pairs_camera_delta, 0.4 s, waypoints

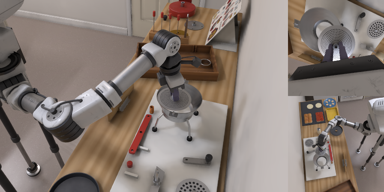R 108 -3 890, 19 68 71, 26 66 -70, 19. Base. Camera 1671, 0 -73 -69

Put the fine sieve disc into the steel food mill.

position x=+30 y=-31 z=+59 rotation rx=+0.0 ry=+0.2 rz=-0.2 grip=-18 | base forward=+0 left=+0 turn_left=+0.0
